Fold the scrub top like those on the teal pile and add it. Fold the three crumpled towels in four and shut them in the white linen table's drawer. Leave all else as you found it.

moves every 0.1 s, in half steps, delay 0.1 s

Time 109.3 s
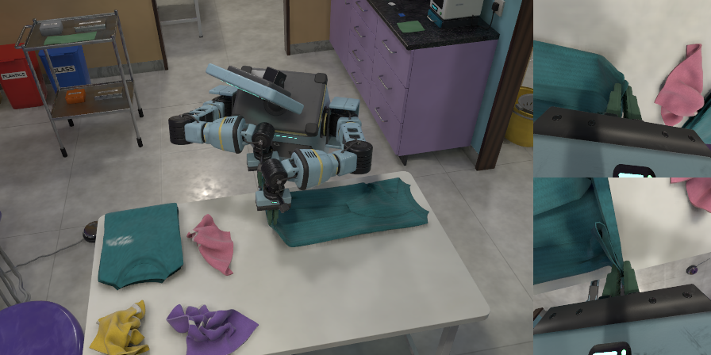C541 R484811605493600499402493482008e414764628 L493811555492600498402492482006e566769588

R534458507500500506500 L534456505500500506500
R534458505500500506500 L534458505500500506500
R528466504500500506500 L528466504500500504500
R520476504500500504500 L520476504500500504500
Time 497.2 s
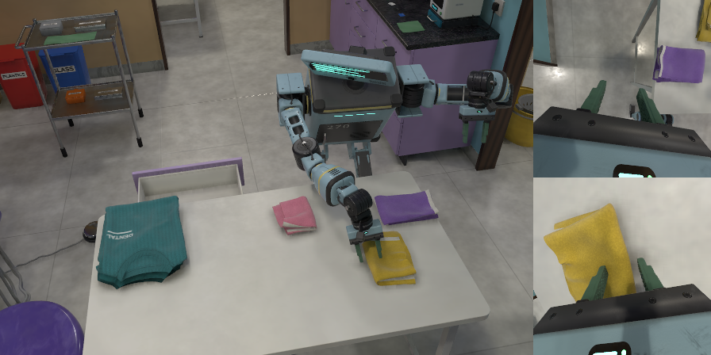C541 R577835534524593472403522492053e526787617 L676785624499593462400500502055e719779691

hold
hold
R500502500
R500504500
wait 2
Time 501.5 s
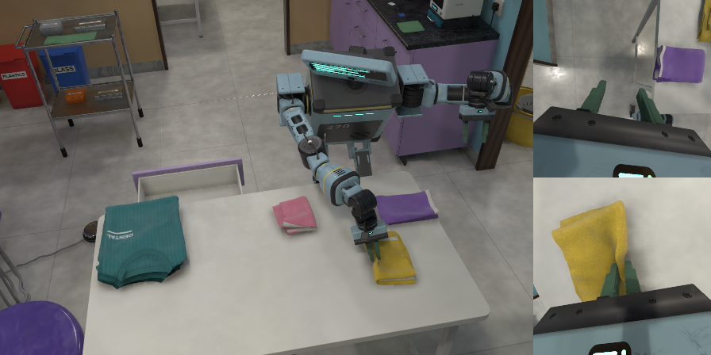C541 R581836534524593472403523491012e531787618 L676785624499593462400500502055e719779691

R500506500502500500494
R502506500500500500495
hold
hold
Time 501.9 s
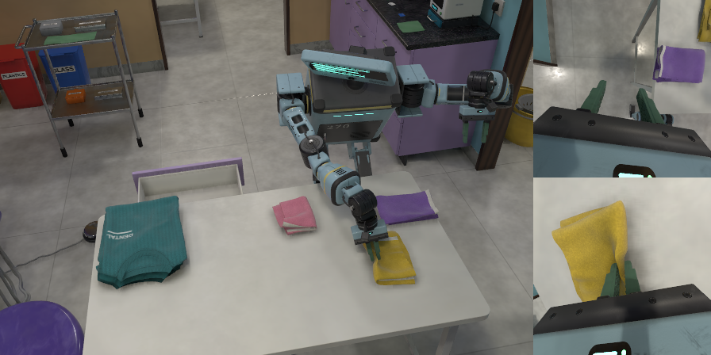C541 R581836534524593472403523491011e532787618 L677785624499593462400500502055e719779691

hold
hold
R500500502
R500490502
R502478502500500496500
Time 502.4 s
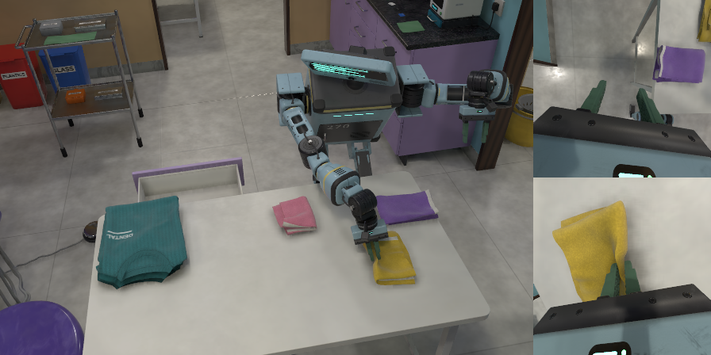C541 R581836535524593472403523491011e531787618 L676785624499593462400500502055e719779691

R502468502
R502464500500500496500
R502460502500500494500
R502458504500500494500
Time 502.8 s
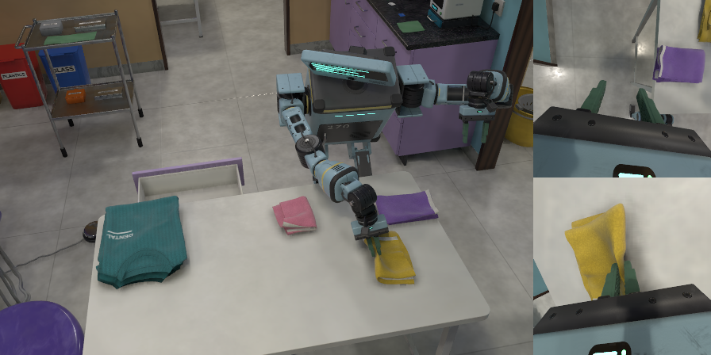C541 R581830535526592472404525492010e529784617 L676785624499593462400500502055e719779691

R500456506500500496500e480478496
R503452510502498496500e486472499 Le502496500
R501450512502498496500
R501448512500498496500
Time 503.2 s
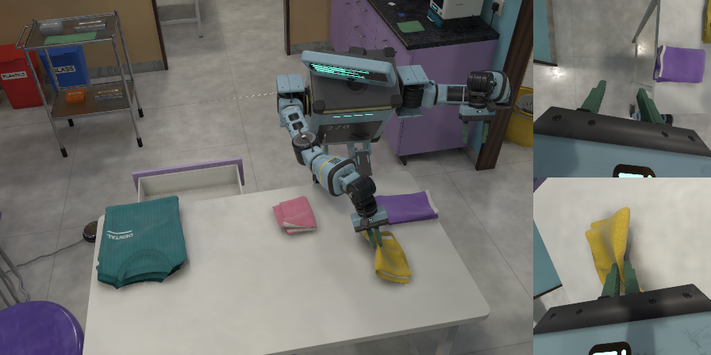C541 R581820536529592473404528491010e525780617 L676785624499593462400500502055e719779690

R501450512500500496500
R497450514500500496500
R491450517
R480452522500498498500
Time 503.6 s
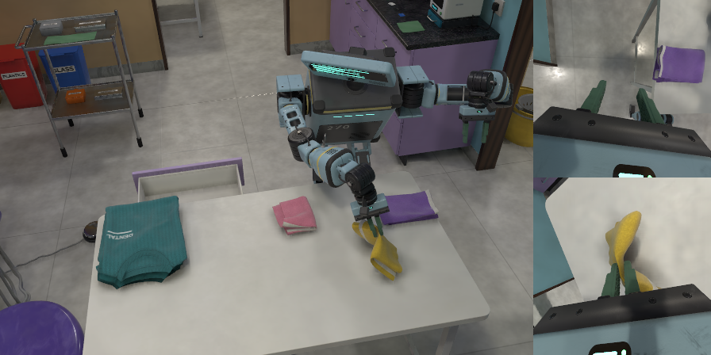C541 R581809539532591473405530491010e521775616 L677785624499593462400500502055e719779691

R472456526
R466456527
R468456527502498500500
R474464522e464478503
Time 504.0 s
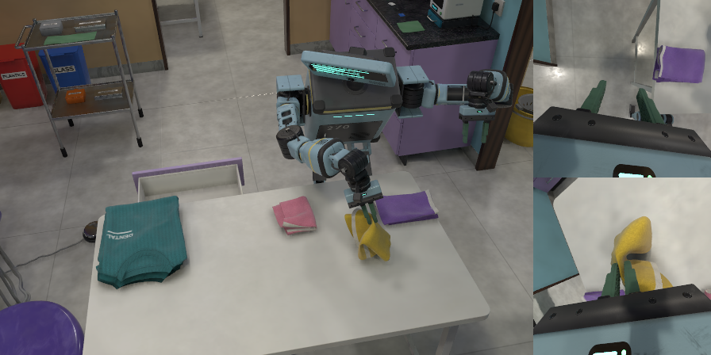C541 R576801543532591473405531490010e511772616 L676785624499593462400500502055e719779691

R483476515500498500500
R491486507
hold
hold
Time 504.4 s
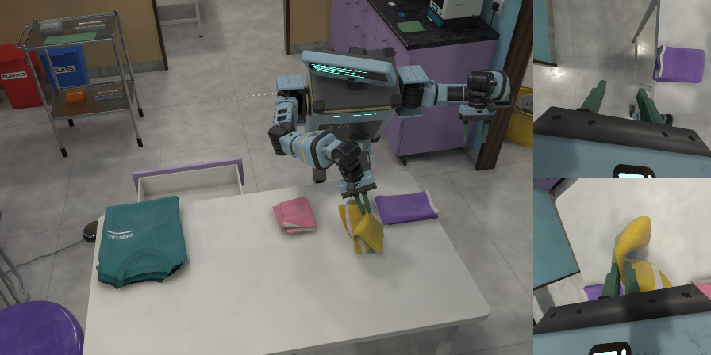C541 R571794548532591474405531489010e505769617 L676785624499593462400500502055e719779691

hold
hold
hold
hold
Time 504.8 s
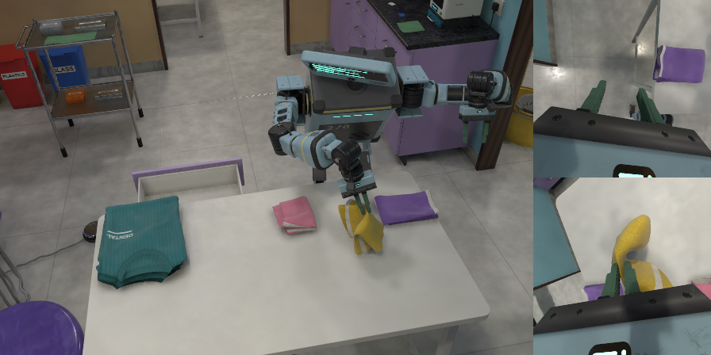C541 R571794548532591474405531489010e505769617 L676785624499593462400500502055e719779691

hold
hold
hold
hold
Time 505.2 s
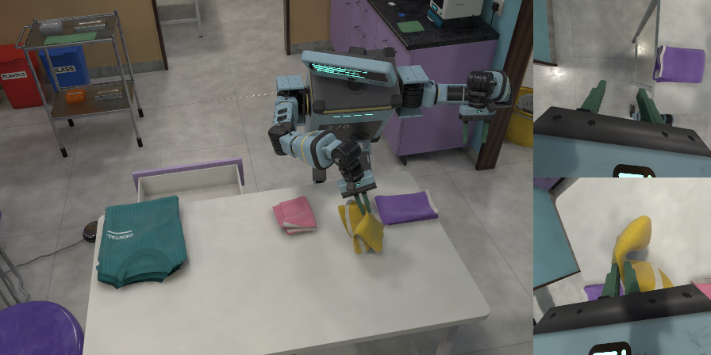C541 R571794548532591474405531489010e505769617 L676785624499593462400500502055e719779691

hold
hold
hold
hold
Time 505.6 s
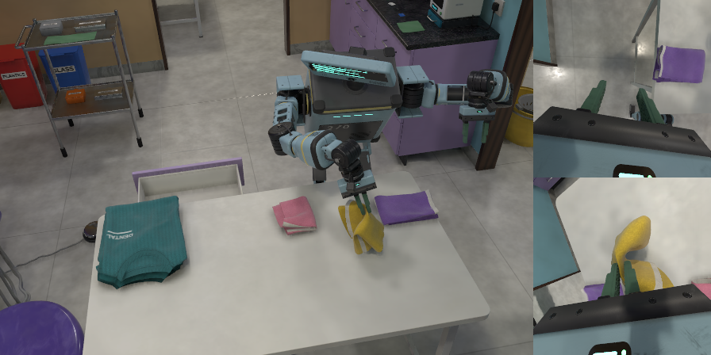C541 R571794548532591474405531489010e505769617 L676785624499593462400500502055e719779691

hold
hold
hold
hold
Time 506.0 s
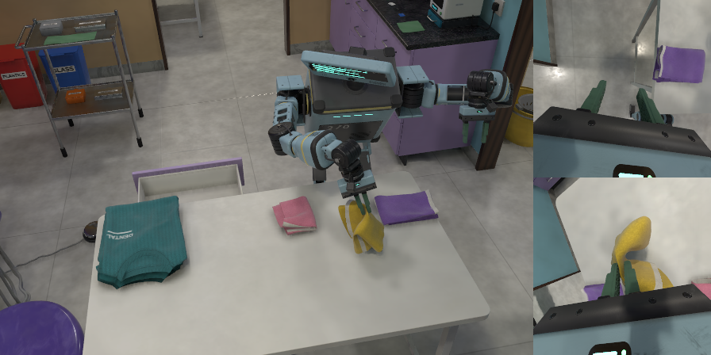C541 R571794548532591474405531489010e505769617 L676785624499593462400500502055e719779691

hold
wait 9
R485498509
R470496520
R451494530502498498500
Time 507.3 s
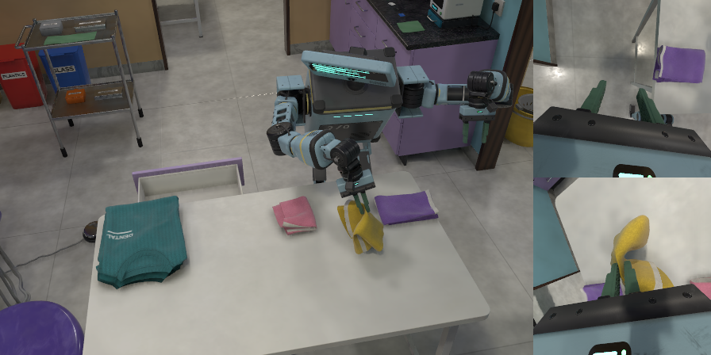C541 R569793549532591474405530489010e504769617 L677785624499593462400500502055e719779691

R441492539
R434490541504498500500
R434490543
R434492543502498500500
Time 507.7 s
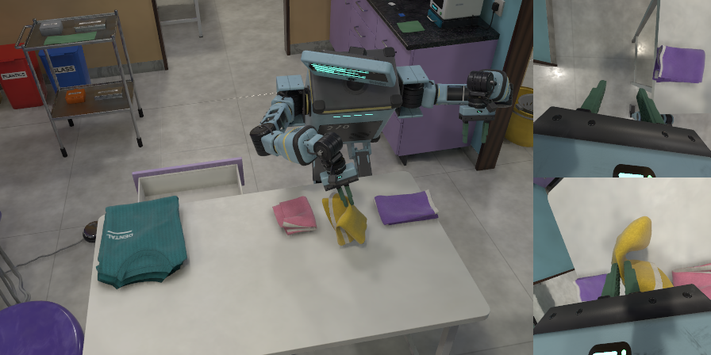C541 R556792556533591475405531489010e489771620 L676785624499593462400500502055e719779691

R432492543502498500500
R432492543504498500500e435504531
R434492543e437498533
R434490543502498500500
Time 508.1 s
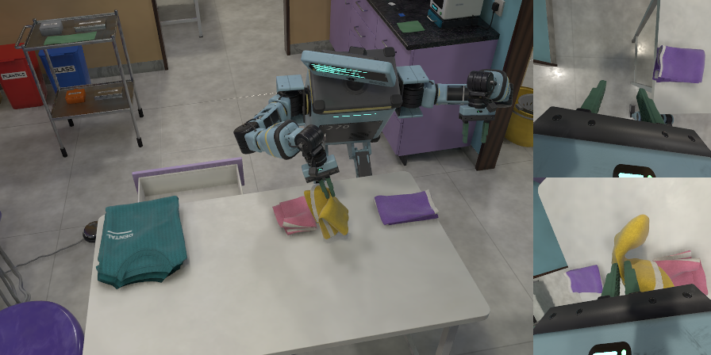C541 R543790564533591476406531488010e474773625 L676785624499593462400500502055e719779691

R432492543504498498500
R430494545504496498500
R426500548
R424502550502498502500
